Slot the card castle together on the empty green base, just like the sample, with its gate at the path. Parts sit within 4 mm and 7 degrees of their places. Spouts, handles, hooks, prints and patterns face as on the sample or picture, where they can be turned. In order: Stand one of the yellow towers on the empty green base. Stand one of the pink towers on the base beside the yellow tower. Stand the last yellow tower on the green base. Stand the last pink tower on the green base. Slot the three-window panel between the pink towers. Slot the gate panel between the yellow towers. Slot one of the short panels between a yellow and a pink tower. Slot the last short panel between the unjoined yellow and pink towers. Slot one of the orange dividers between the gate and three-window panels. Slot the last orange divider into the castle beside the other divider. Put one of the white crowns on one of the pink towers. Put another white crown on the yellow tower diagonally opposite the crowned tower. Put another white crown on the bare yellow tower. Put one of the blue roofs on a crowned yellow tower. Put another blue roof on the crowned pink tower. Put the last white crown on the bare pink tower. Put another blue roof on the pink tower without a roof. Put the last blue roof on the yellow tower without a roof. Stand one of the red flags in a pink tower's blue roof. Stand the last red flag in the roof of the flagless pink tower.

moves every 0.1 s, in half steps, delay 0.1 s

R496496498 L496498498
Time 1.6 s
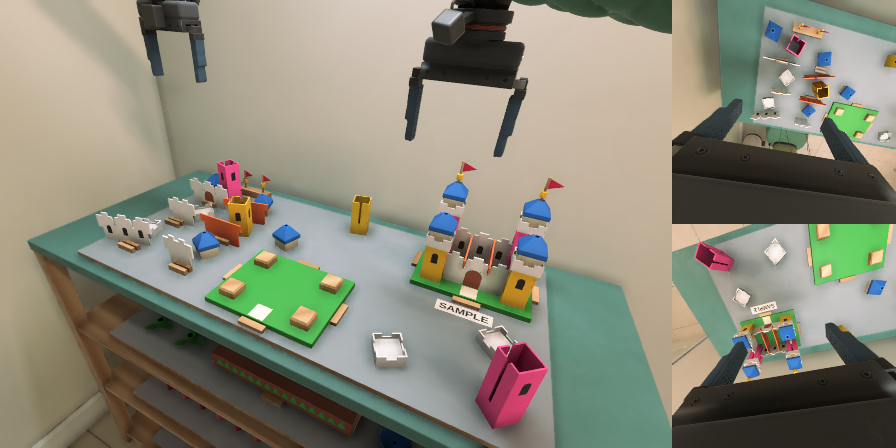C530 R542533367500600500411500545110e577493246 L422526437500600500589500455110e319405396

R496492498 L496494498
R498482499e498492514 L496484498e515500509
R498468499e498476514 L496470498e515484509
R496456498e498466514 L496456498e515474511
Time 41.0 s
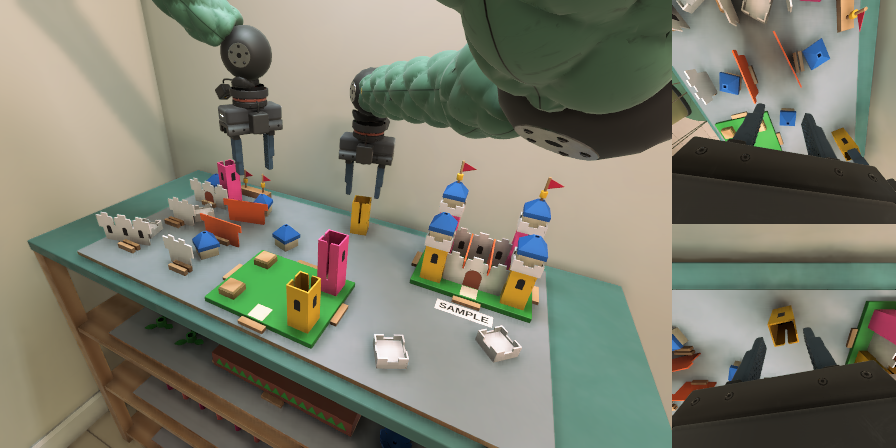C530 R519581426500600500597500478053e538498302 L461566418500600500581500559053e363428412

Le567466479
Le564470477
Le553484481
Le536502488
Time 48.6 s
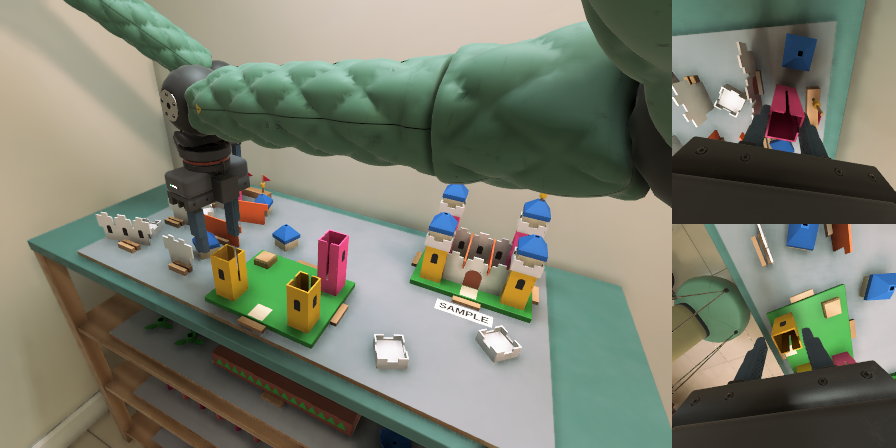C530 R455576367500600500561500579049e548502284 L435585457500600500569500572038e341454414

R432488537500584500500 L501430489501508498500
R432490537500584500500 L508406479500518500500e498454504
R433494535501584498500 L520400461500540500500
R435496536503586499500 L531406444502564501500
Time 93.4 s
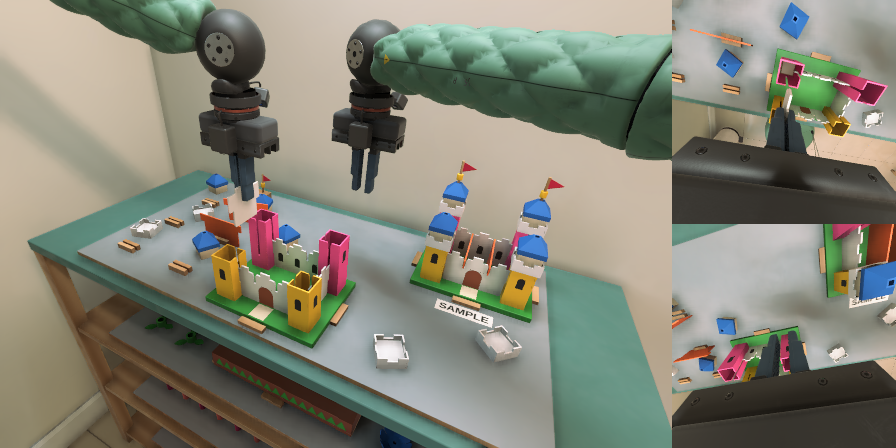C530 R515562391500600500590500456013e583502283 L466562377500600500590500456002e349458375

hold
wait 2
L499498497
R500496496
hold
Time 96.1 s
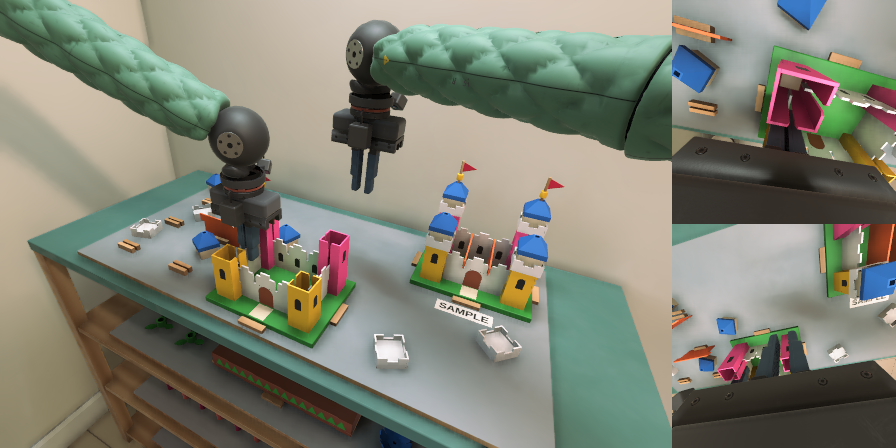C530 R515562391499600500590500456013e582502283 L466591377500600500590500457002e356473375

hold
hold
hold
hold
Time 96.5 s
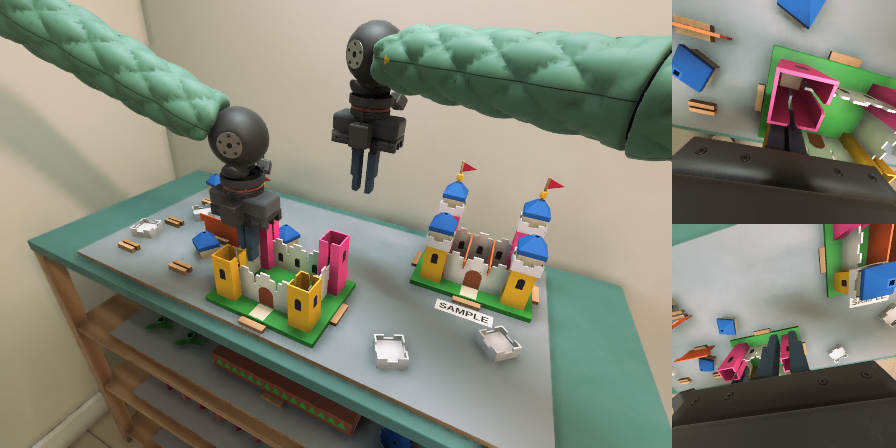C530 R515562391500600500590500456013e583502283 L466591376500600500590500457002e356473375

hold
L502498501
L503498504
L503498504
hold
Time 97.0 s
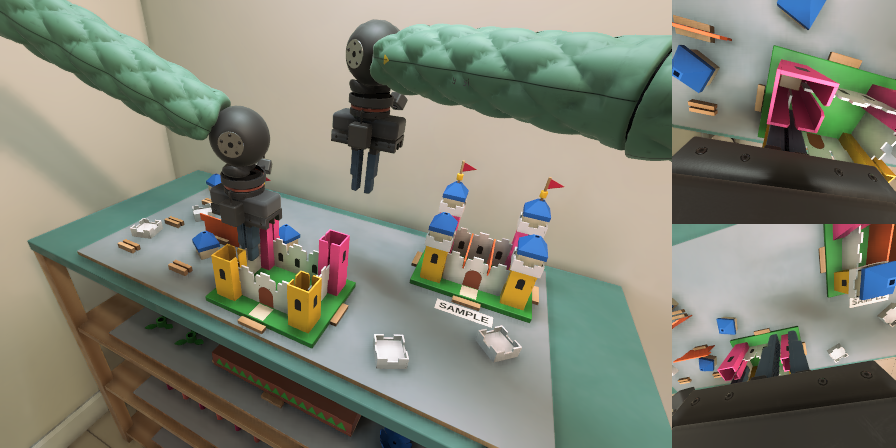C530 R514562391500600500590500456013e583502283 L466591377500600499590500457002e356473375

L499498497502500501500
L497498492
hold
hold
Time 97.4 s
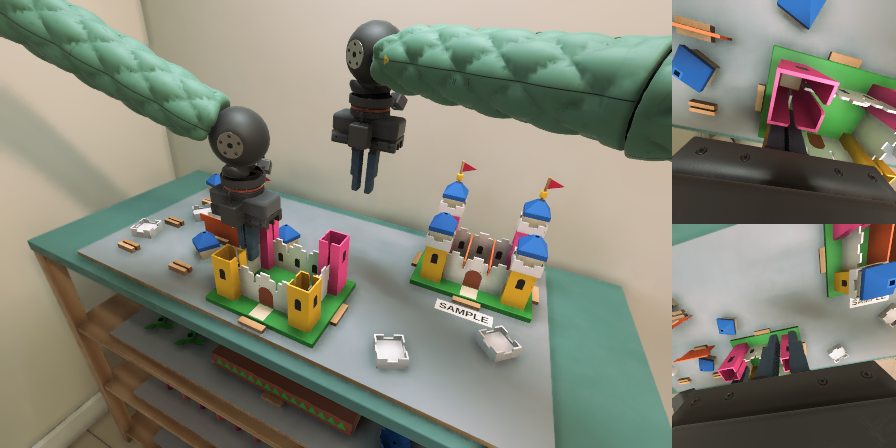C530 R515562391499600500590500456013e582502283 L466591376500600500590500457002e356473375

L498498495
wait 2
L502498501
L505498504
L505498504
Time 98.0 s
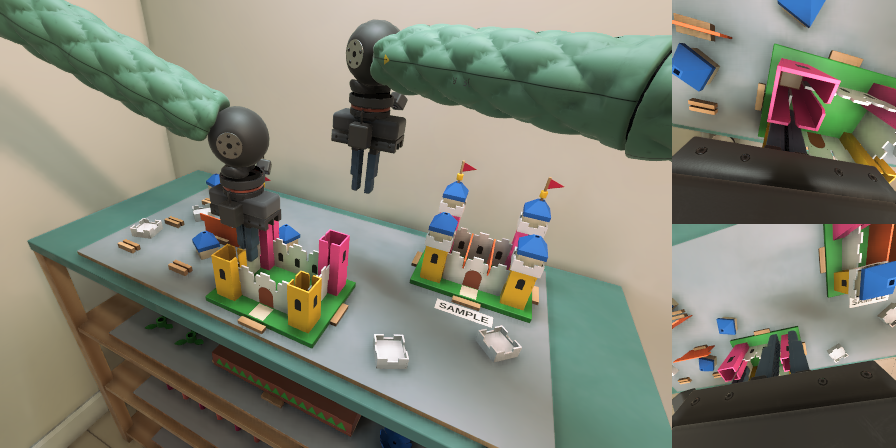C530 R515562391500600500590500456013e583502283 L466591376500600500590500457002e356473375

hold
L499498497
L497498492
hold
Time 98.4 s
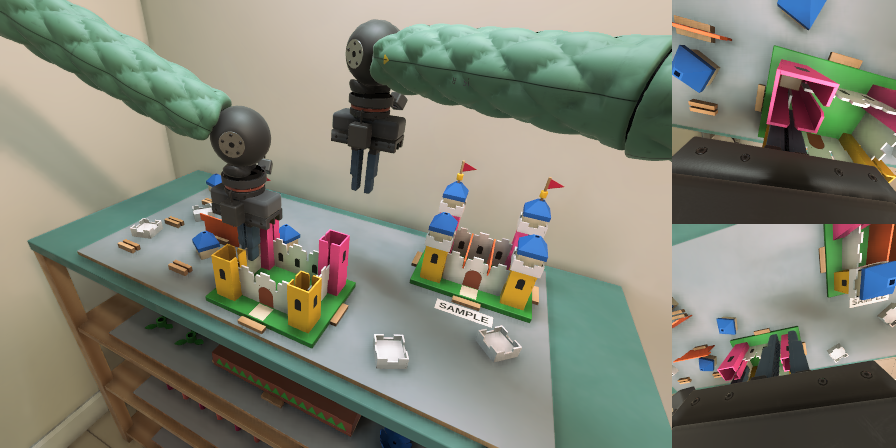C530 R514562391500600500590500456013e582502283 L466591377500600500590500457002e356473375

hold
L498498495
hold
hold
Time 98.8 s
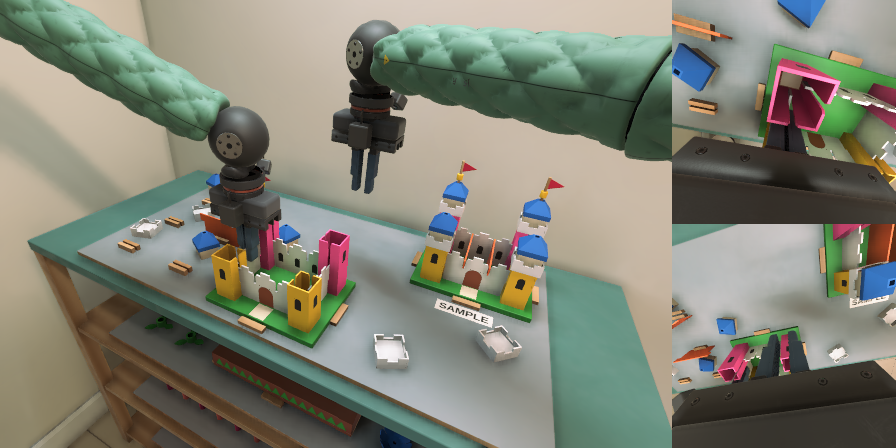C530 R515562391500600500590500456013e583502283 L466591376500600500590500457002e356473374

hold
L500496496500500500513
hold
L501496498
L501494498
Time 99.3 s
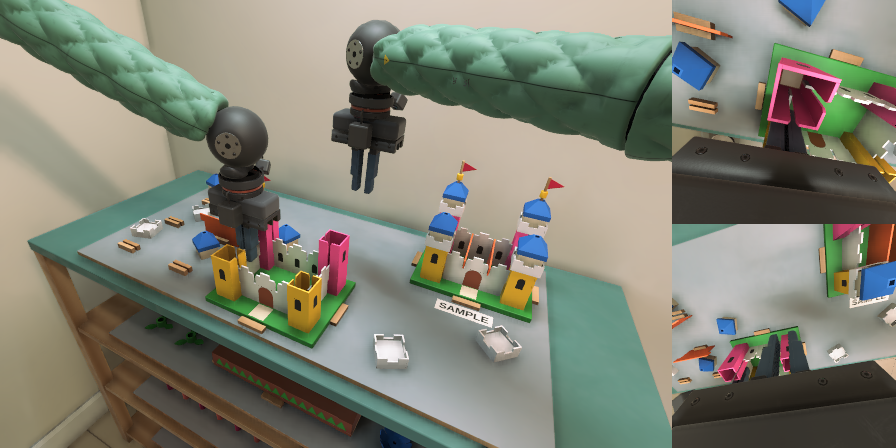C530 R515562391500600500590500456013e583502283 L465591376500600500590500457002e355473374

hold
L502494496
L501484498
L501470498e508486506
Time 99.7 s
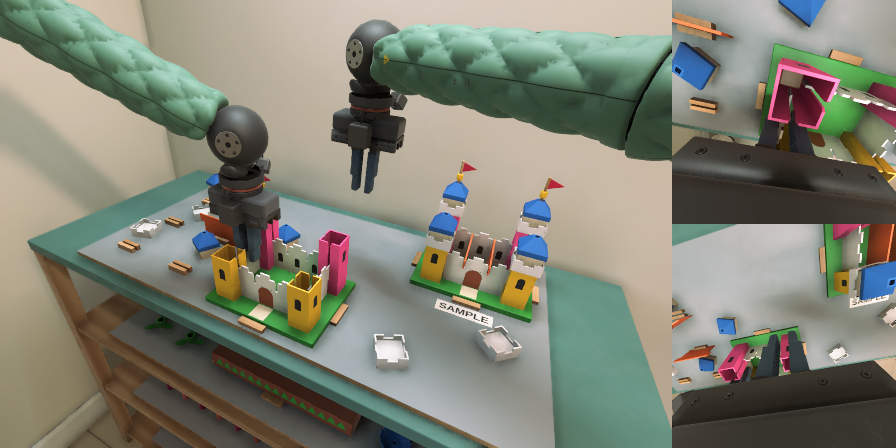C530 R514562391500600500590500456013e583502283 L465591376500600500590500457015e355473374

L500442500500502500500e501472507
L500416504500506500500e492460507
L495412520500516500500
L489416537500528500500
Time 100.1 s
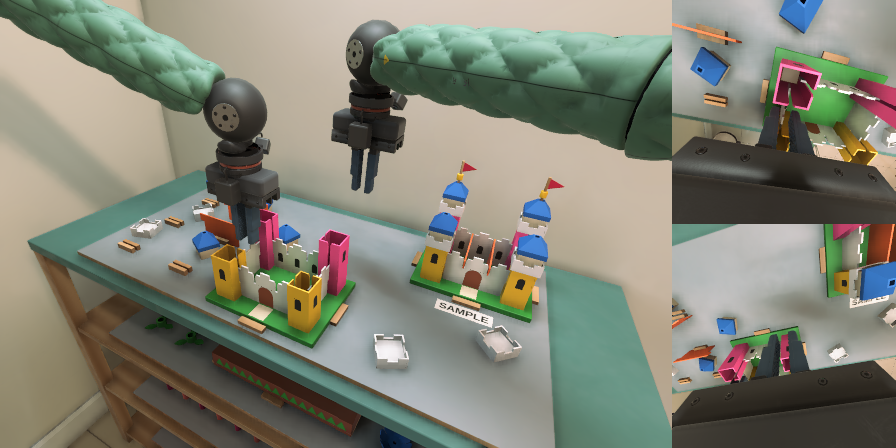C530 R514562391499600500590500456013e583502283 L465579377500600500589500455015e353466375

L484438563499546502500
L478464585499562502500e504470506
L475492601500572500500e508480506
L471514608500578500500e514492507
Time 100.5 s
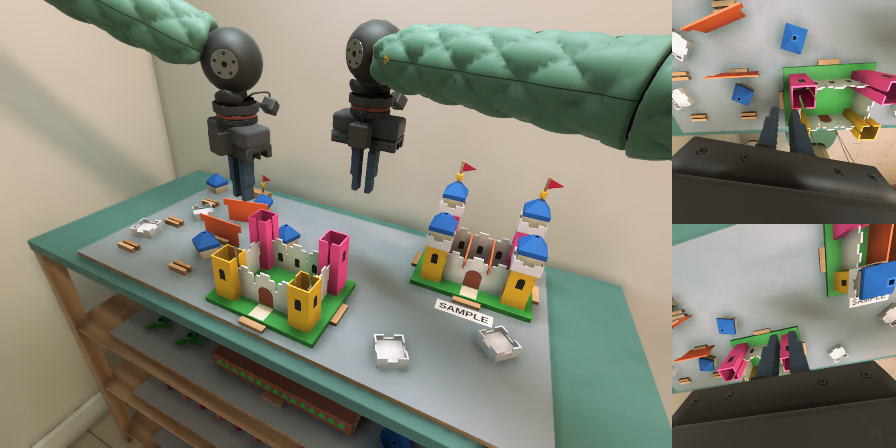C530 R514562391500600500590500456013e583502283 L462566390499600500570500428015e348457375

L471530604500576500500e527510508
L473534604500576500500e532518508
L475538592502570501500e538524509
L476544584503564499500e540532508
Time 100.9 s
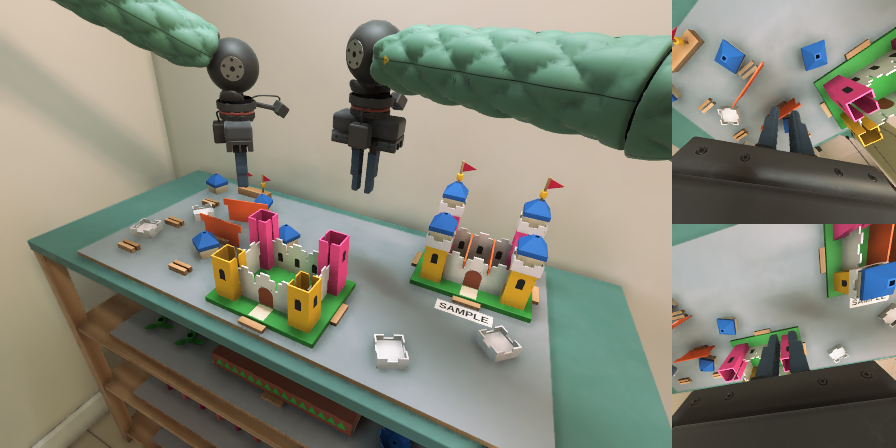C530 R515562391500600500590500456013e583502283 L456571412500600499525499403015e350456376

L483546560503548499500e542532509
L489548537502530501500
L495538515502514501500
L498522504
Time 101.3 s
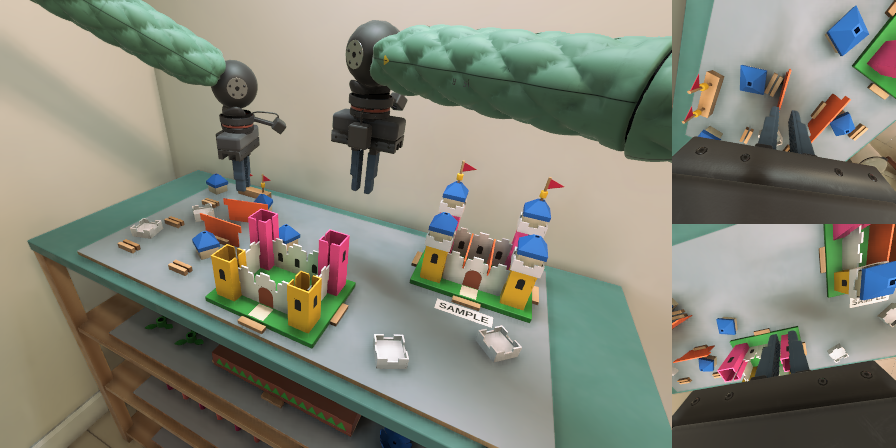C530 R514562391500600500590500456013e583502283 L451583429500600500482499402015e355460377

L499510497
L501504494500500500500
hold
L501498498
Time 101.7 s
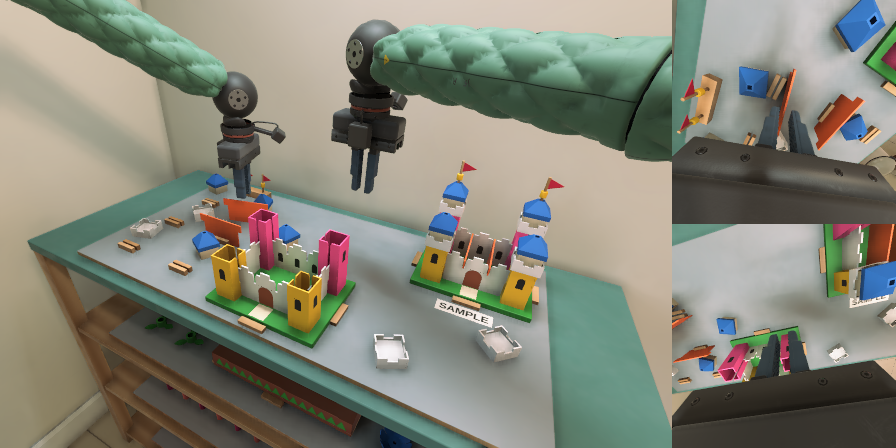C530 R514562391500600500590500456013e583502283 L451587430500600500480500402015e357463377

hold
hold
hold
L502504496
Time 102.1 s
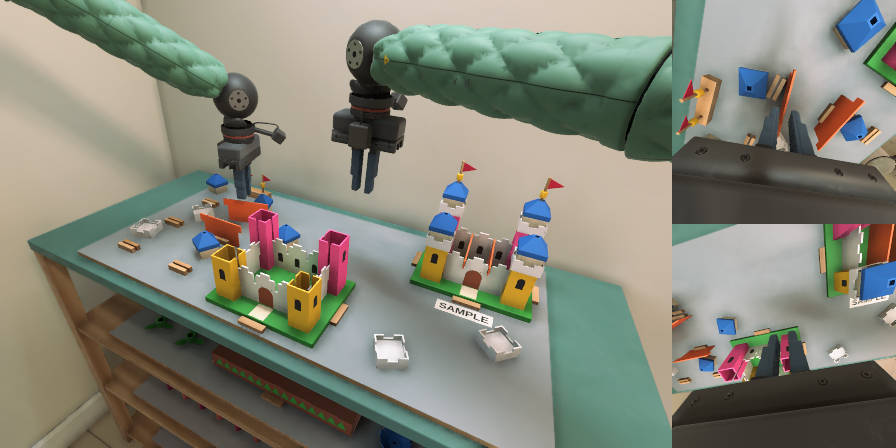C530 R515562391500600500590500456013e583502283 L451587430500600500480500402015e357463377

L502512496
L502524496
L501530498
L502526496500502500500
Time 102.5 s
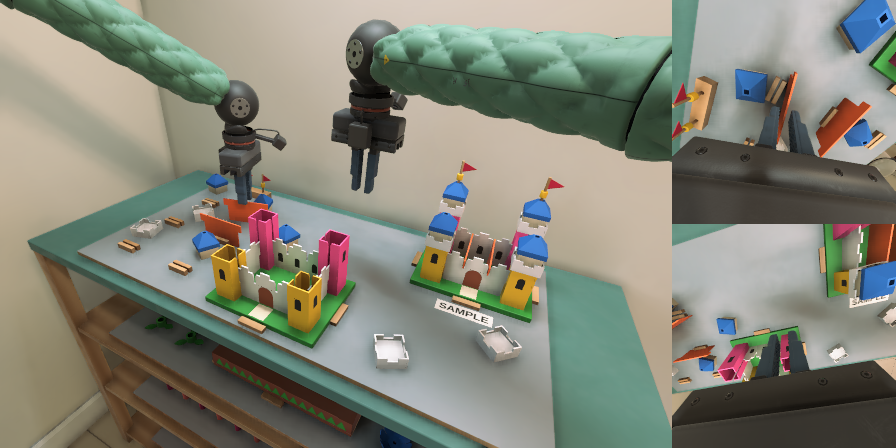C530 R514562391500600500590500456013e583502283 L451592430500600500480500402015e358465377

L502514496
hold
L500498496
hold
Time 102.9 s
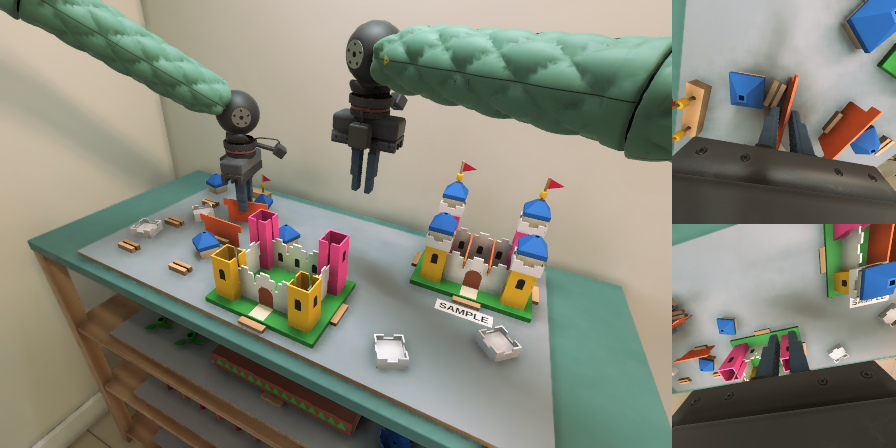C530 R514562391500600500590500456013e583502283 L451595430500600500479500402015e360468377

hold
hold
L501496498502500501485
hold
hold
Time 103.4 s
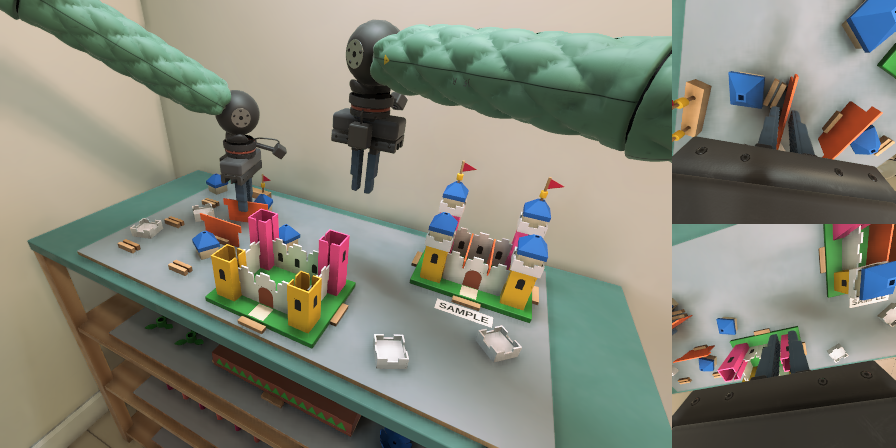C530 R514562391500600500590500456013e583502283 L451595430500600500479500402015e360468377

hold
L500488496
L500476496e514496504
L501452494500498500500e506484505
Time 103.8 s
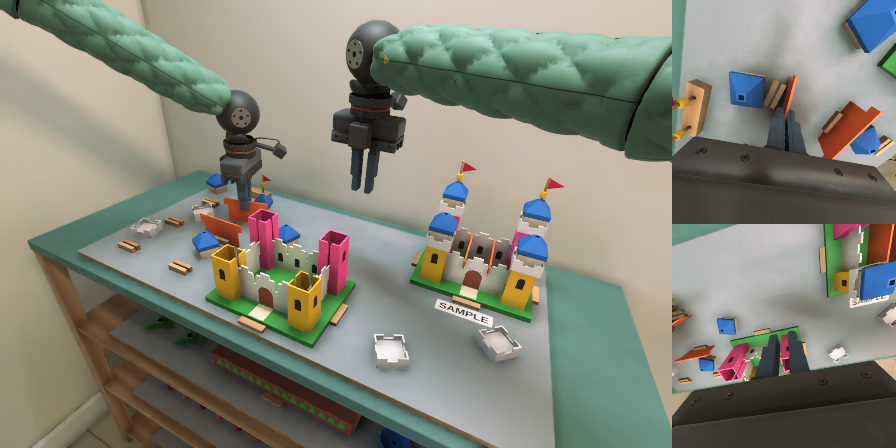C530 R514562391500600500590500456013e583502283 L451595430499600500479500402002e359467377

L504424491498496499500e496472505
L512406475498488499500e489466504
L525396452500474500500e489460504
L538404429499460502500
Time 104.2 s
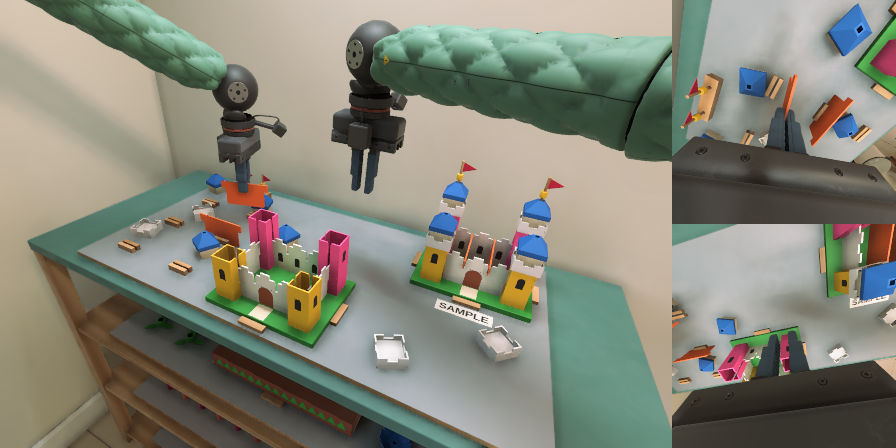C530 R514562391500600500590500456013e583502283 L452583429500600500482500402002e355459377

L545424413499450502500
L554442399500444500500
L559456393500438500500e529500509
L561470389500436500500e541502512
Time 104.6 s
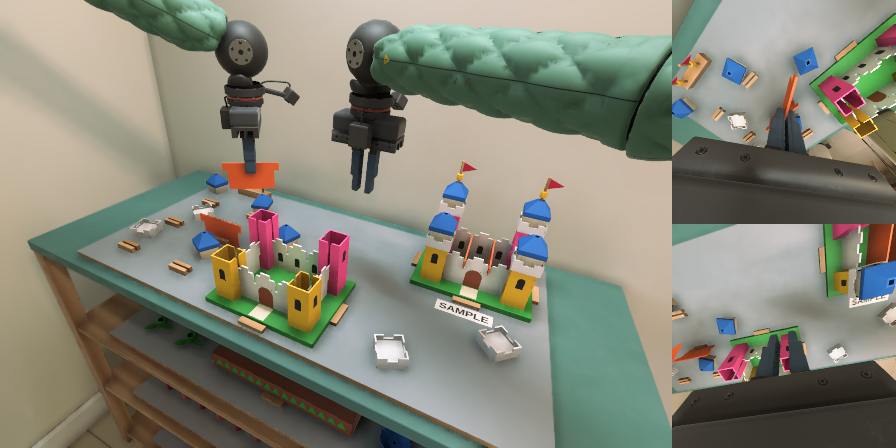C530 R515562391500600500590500456013e583502283 L462563410500600501520501402002e352453377

L562480387500436500500
L560490387498434499500
L559500388498434499500
L555514397500440500500e562538509
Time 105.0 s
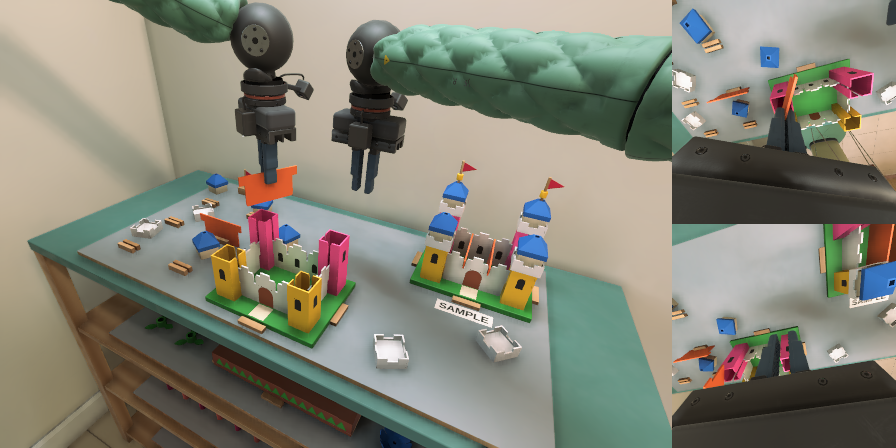C530 R515562391499600500590500456013e583502283 L475559386500600500564500423002e359454379

L544532415500452500500e561542506
L532546436500464500500e552546502
L517554464500478500500
L507542486
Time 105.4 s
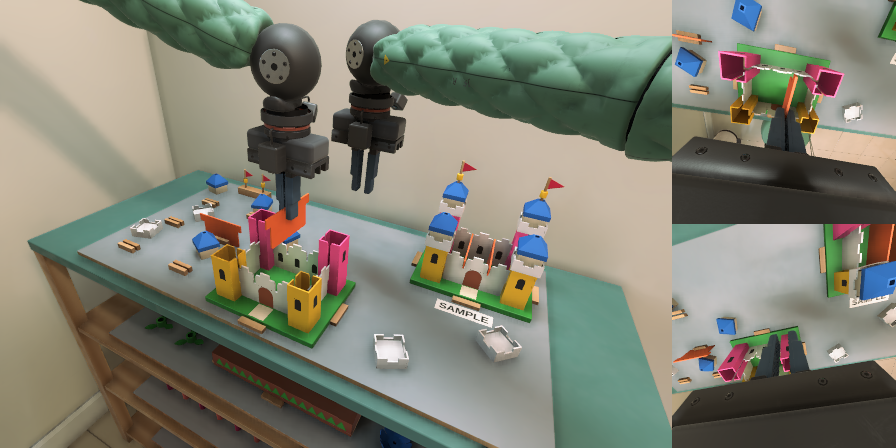C530 R514562391500600500590500456013e582502283 L485564368500600500587500450002e370462380

L501530494
L502516496
L502506496
L502500496
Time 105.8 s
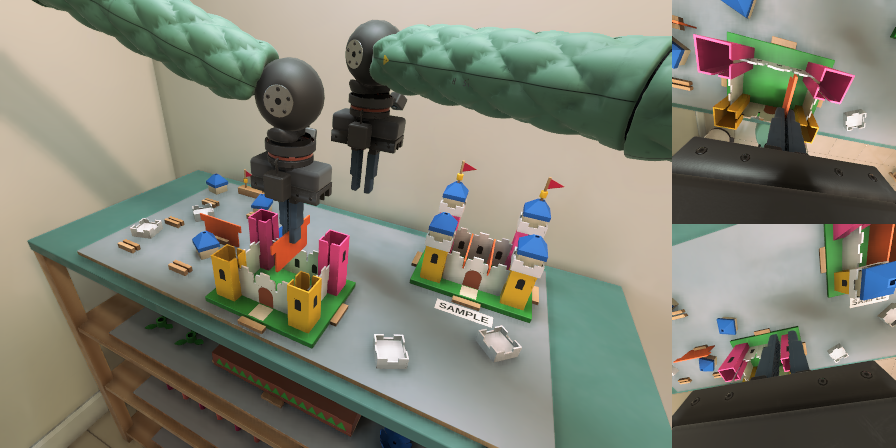C530 R514562391500600500590500456013e582502283 L486573365500600500590500456002e372467380

hold
hold
hold
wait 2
L500504500
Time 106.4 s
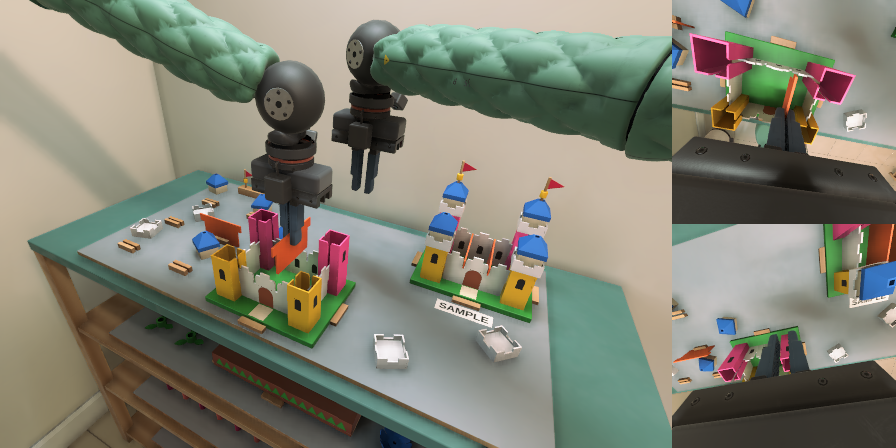C530 R515562391500600500590500456013e583502283 L486574365500600500590500456002e372468380

L502514501
L501524498
L501528498
L499530497e519518498
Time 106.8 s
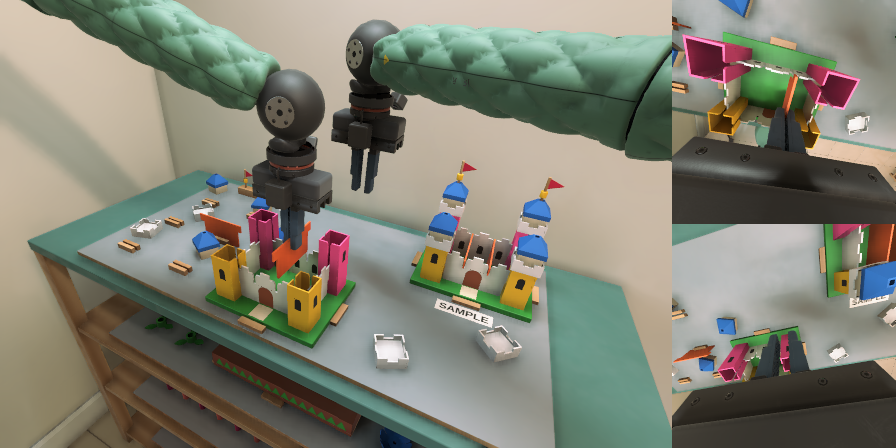C530 R514562391500600500590500456013e582502283 L486578366500600500590500456002e372470379

L500532496e519518498
L497530492e515522496
L495526487e511520496
L494526489
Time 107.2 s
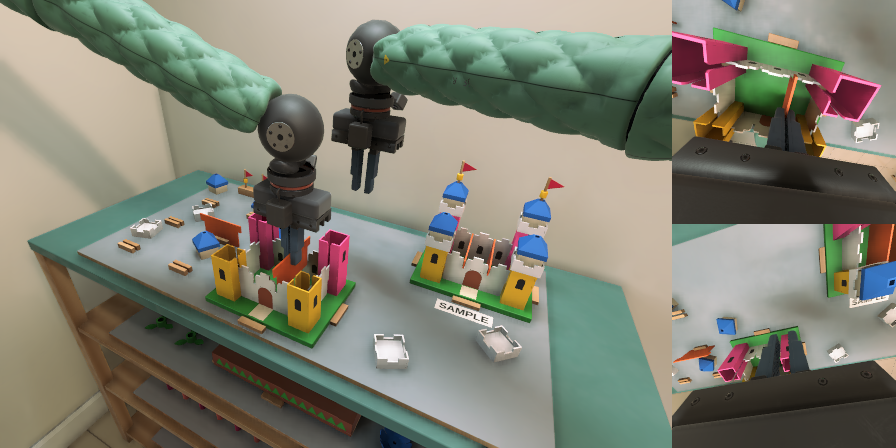C530 R515562391500600500590500456013e582502283 L486584365500600500590500456002e374473379

L496528489497500501500
L497528492
L499526493
L498516495
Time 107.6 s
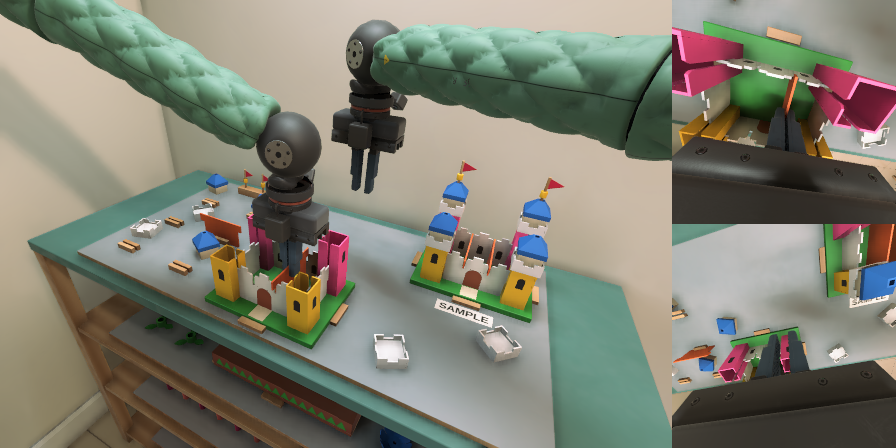C530 R515562391500600500590500456013e582502283 L486590365500600500590500456002e375476378

L500506496
L502500501
L504500506
L504500506
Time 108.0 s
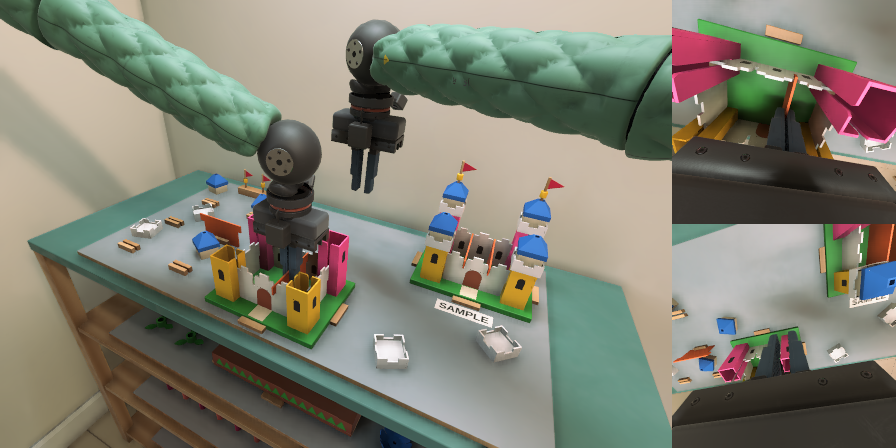C530 R514562391500600500590500456013e582502283 L486592365500600499590500456002e375477378

hold
hold
hold
L501500498
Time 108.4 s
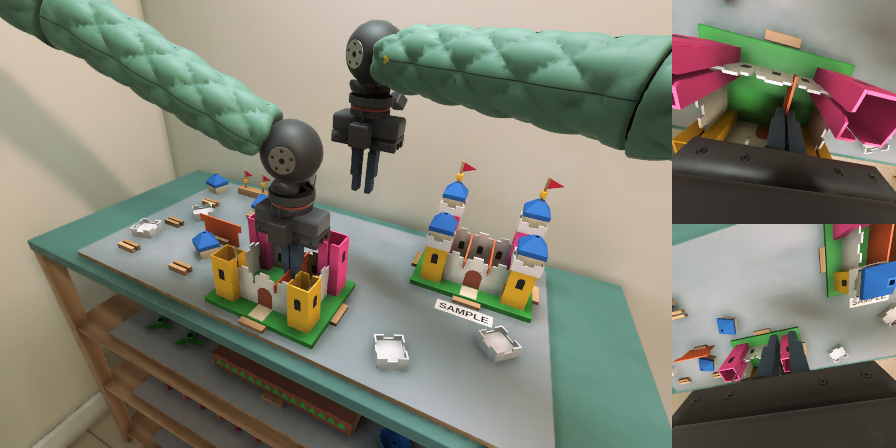C530 R514562391500600500590500456013e582502283 L486592366500600499590500456002e376477378

hold
hold
L501498498500500500512
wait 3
L500494496
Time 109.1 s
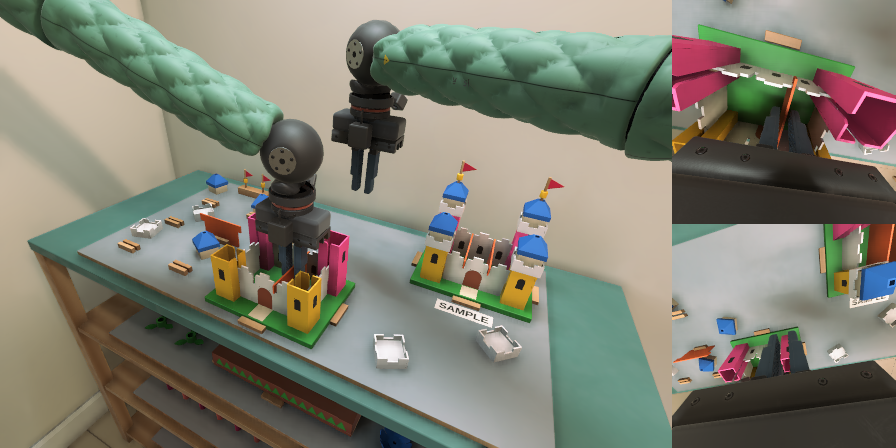C530 R515562391500600500590500456013e582502283 L486593366500600499590500456014e376477378

L500492496
L499480497
L498464499e502484505
L492436503500498500500e489466508
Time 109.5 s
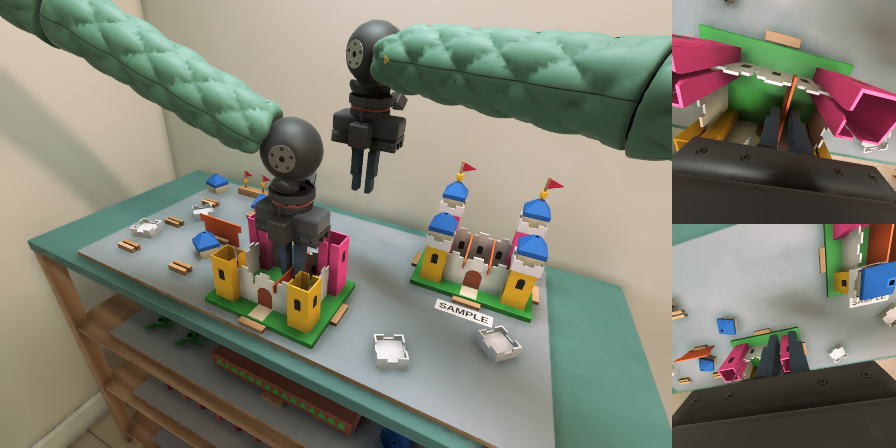C530 R514562391500600500590500456013e582502283 L486591366500600499590500456014e375476378

L481414509e474456508
R499504497 L450414523500494500500e442452501
R494508499500498500500 L418432539500492500500e418460490
R479490501500488500500 L397458551500490500500e407468481
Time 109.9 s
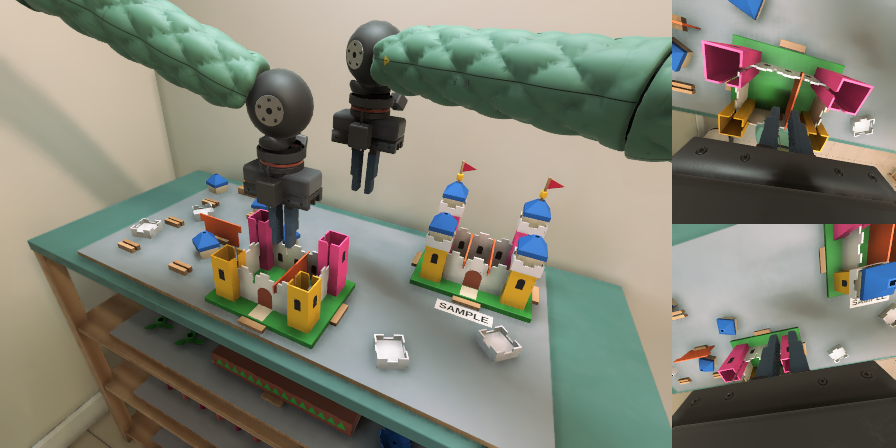C530 R514563391499600500590501456013e582502283 L480575369500600499591500458014e366466379

R461470508500474500500 L388482556500490500500e406476474
R429478515500454500500 L383500560502490501500e412484470
R399496521502436501500 L383512562502488501500e416488467
R385512524502428501500 L386520559500488500500e428498466
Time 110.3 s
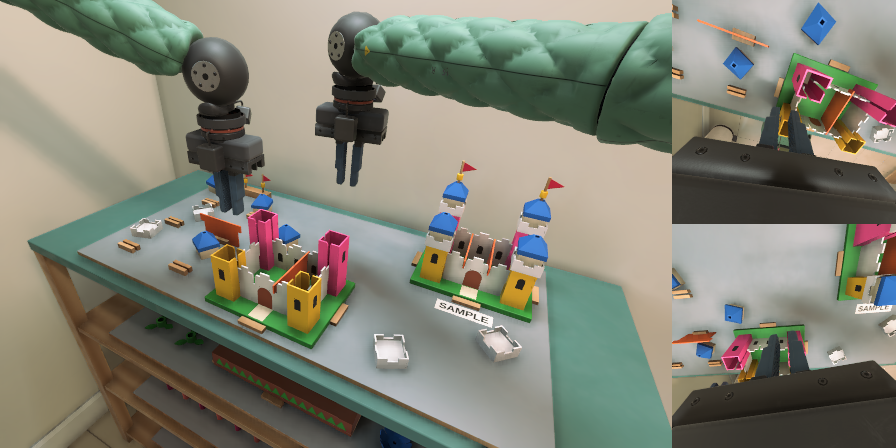C530 R505560393500600500597500476013e577499289 L456570382500600500594500465014e342459372

R378524525500422500500 L383524560500488500500e433500464
R380530525500422500500 L385528557502488501500e442496468
R380534525502424501500 L385530557502488501500e452498471
R383538525502426501500 L390530557500490500500e458506472
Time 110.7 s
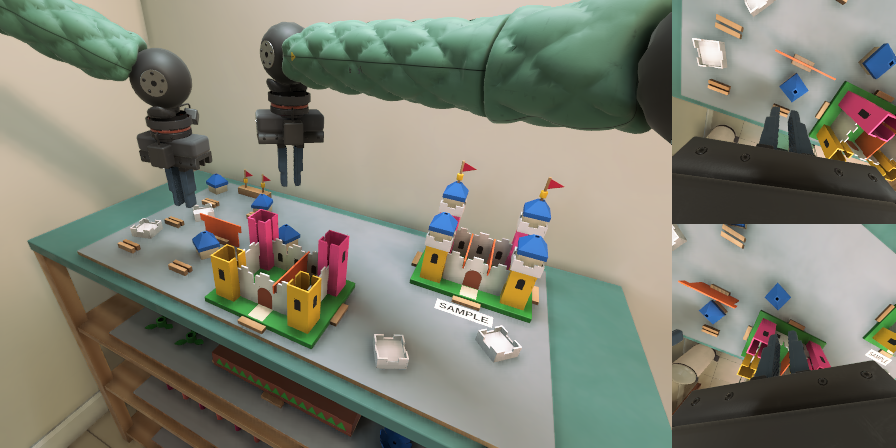C530 R478565399500600499594500533013e559497302 L430576396500600500597500474014e324457364

R383540523502426501500 L390532557500490500500e465504475
R398544519502434501500 L398536552502490501500e479508484
R412544518502442501500 L410536546502490501500e491512491
R437544512502458501500 L432540532501494503500
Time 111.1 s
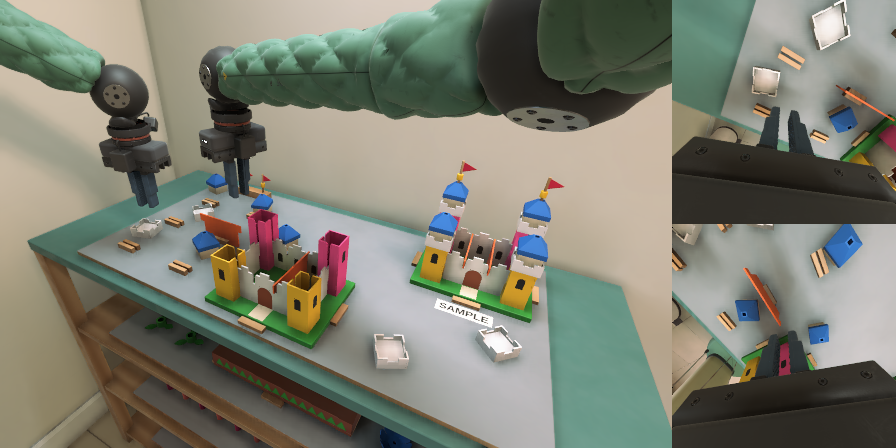C530 R453575405500600499563501577013e537497311 L405585408501600500598499482014e314457356

R460542506502474501500 L456538519501496503500
R482532500502486501500 L478532510
R497520496 L495522502
R502510496 L502510496
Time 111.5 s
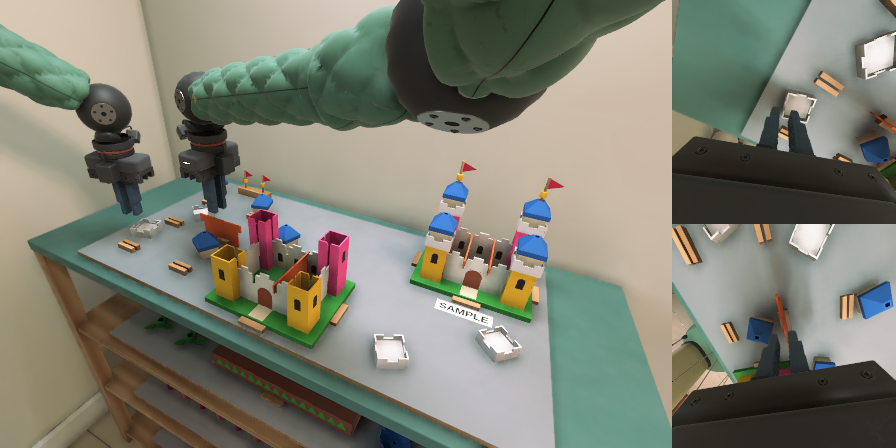C530 R442585407500600500544500590013e524499313 L394594414500600500599500485014e313459355

R499504497 L502502496
hold
hold
R502496496
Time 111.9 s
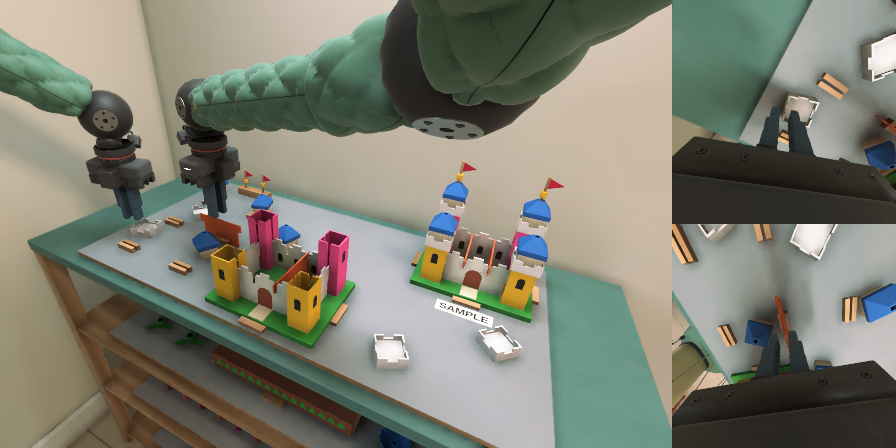C530 R442587407500600500543500590013e523500313 L394596414499600500599501485014e313460355

hold
hold
hold
hold
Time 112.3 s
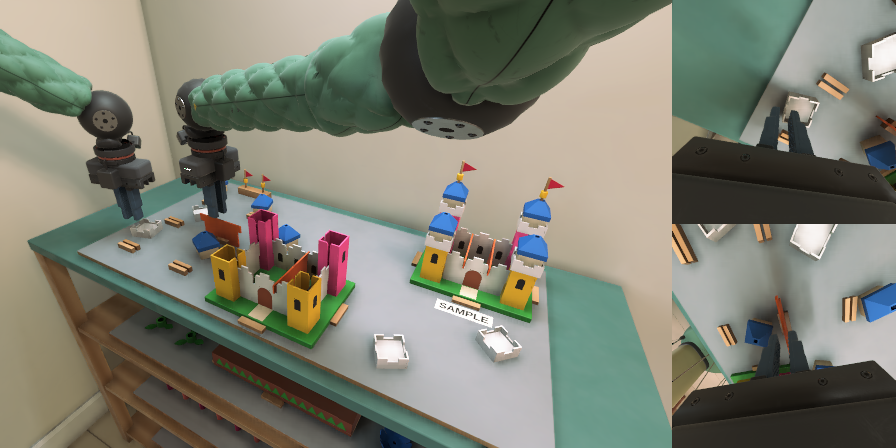C530 R442587407500600500544500590013e523500313 L394596414500600500599500485014e314460356

hold
R502504496 L504508497
R504514497 L505520498501502498500
R503524499 L504524497
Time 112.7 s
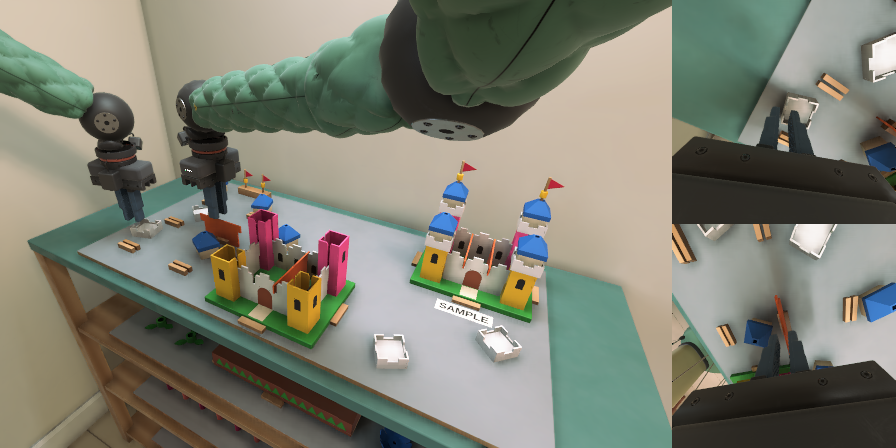C530 R442588407500600500544500590013e523500313 L394597414500600500599500485014e314461356

R503530499 L501520498
R502526496 L501510498500500500500
R502514496
R500504496
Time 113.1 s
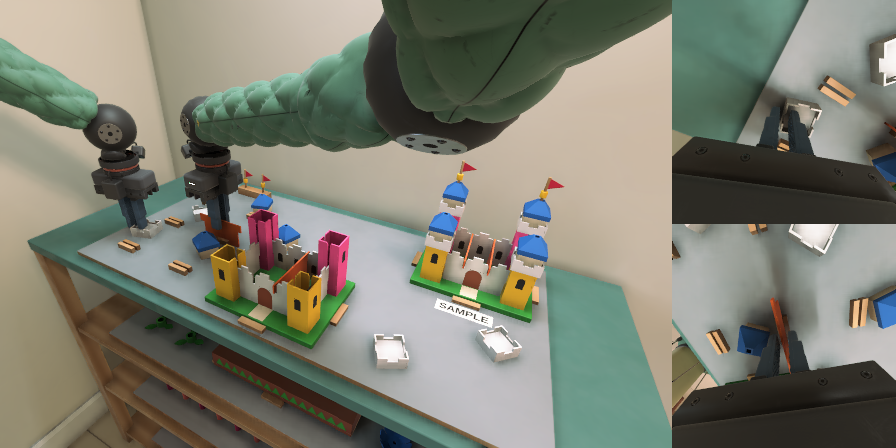C530 R443595408500600500544500590013e520502312 L394602415500600500599500484014e316463357

hold
hold
L502496496
R501496498
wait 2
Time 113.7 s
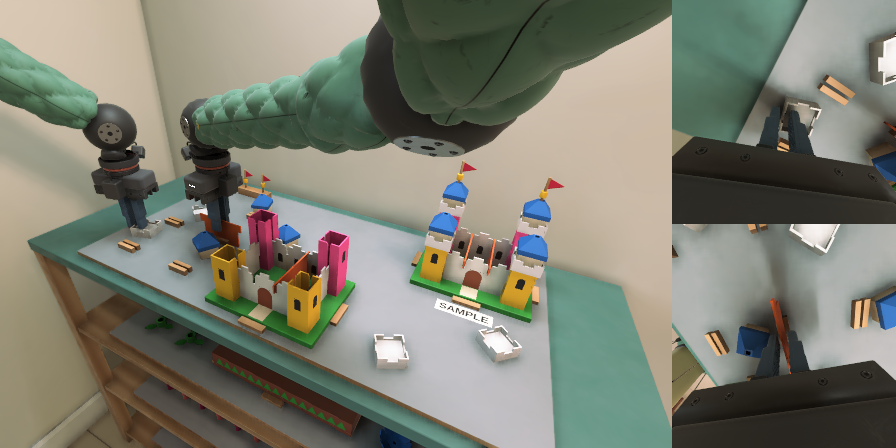C530 R443595407500600500544500590013e520503312 L395601414500600500599500484014e316463357

R502496496500500500487
hold
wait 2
R499494497
R499480497
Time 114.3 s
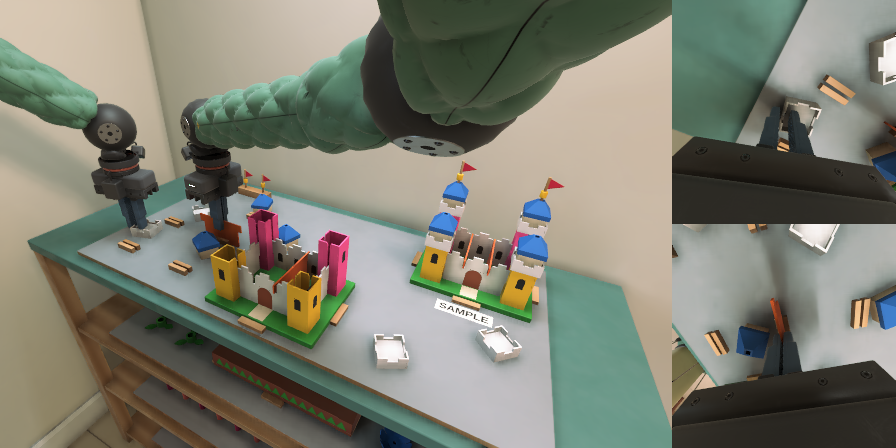C530 R443595407500600500544500590002e520503312 L395601414500600500599500484014e316463357

R502460496
R505428494500496500500
R510398487500490500500
R522386473500474500500
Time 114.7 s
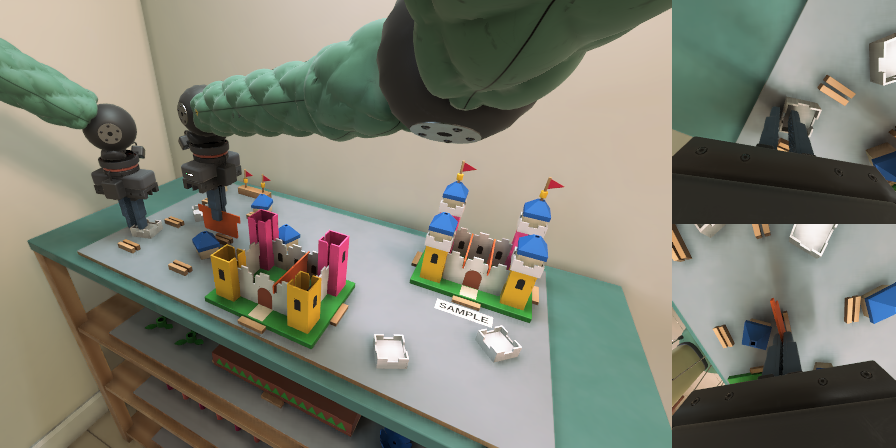C530 R443587407500600500542500591002e524499313 L395602414500600500599500484014e316463357

R535382459500454500500e566456505
R551404442497434501500
R563428428498418499500
R567456423498412499500
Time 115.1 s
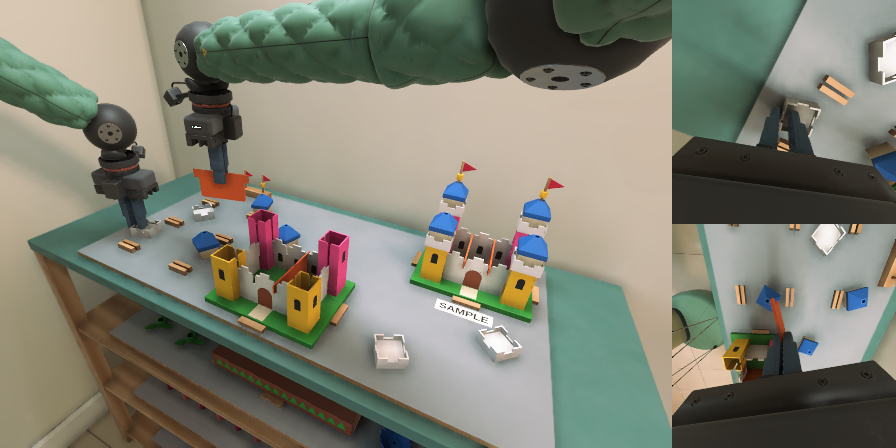C530 R450564399500600501510499599002e544489313 L395601414500600500599500484014e316463357

R568474421498410499500
R570490420498410499500
R568506421498412499500
R562526430497420501500
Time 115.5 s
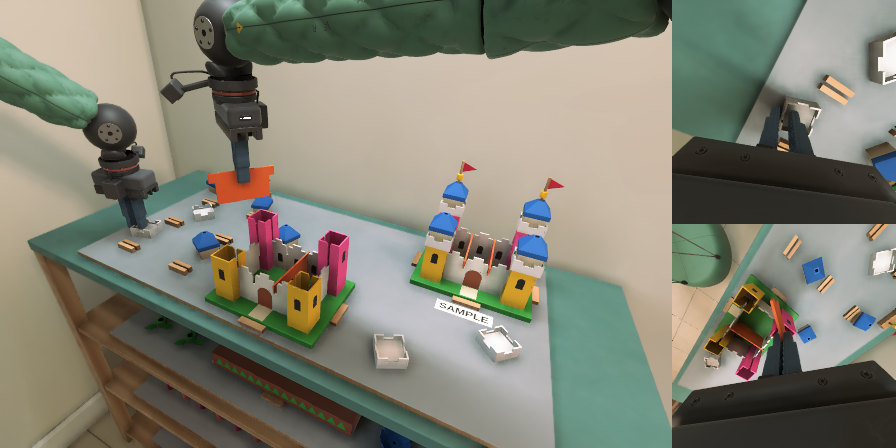C530 R465558383500600501447499585002e565481307 L395601414500600500599500484014e316463357

R549542443497434501500
R531556462500456500500
R517560477500476500500
R507544490498490499500
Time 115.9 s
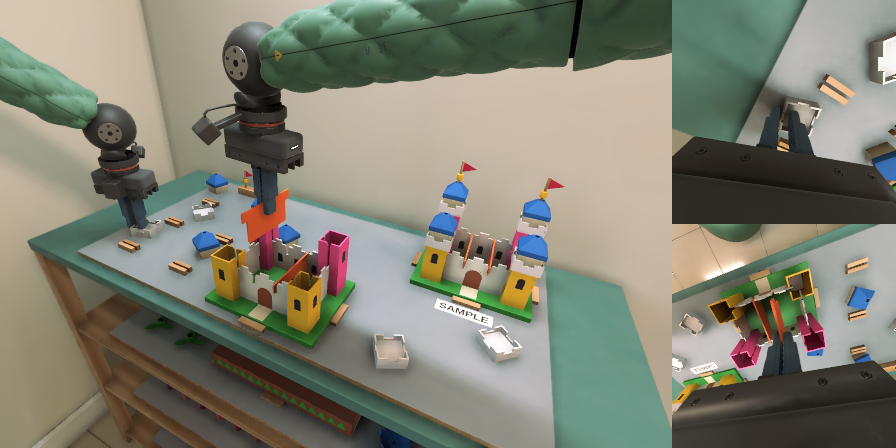C530 R476567371500600500413499549002e577480300 L395601414500600500599500484014e316463357

R504526495
R502512496
R502504496
hold
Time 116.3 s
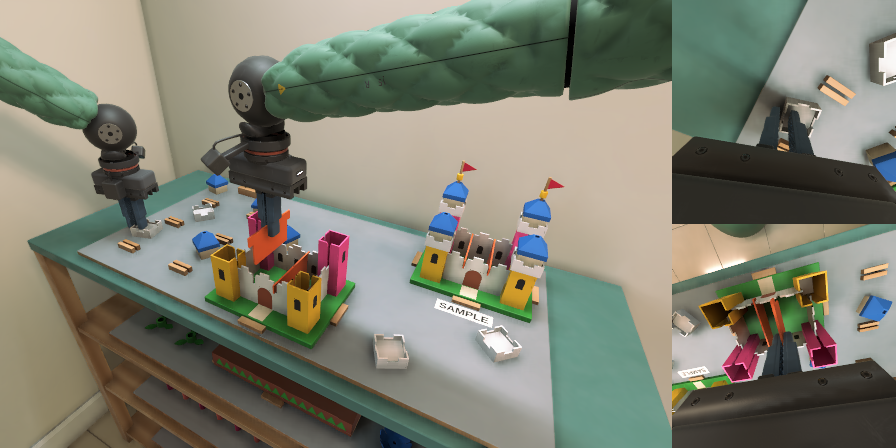C530 R477574370500600499411500545002e576483299 L395602414500600500599500484014e316463357

hold
hold
hold
hold
R498506499
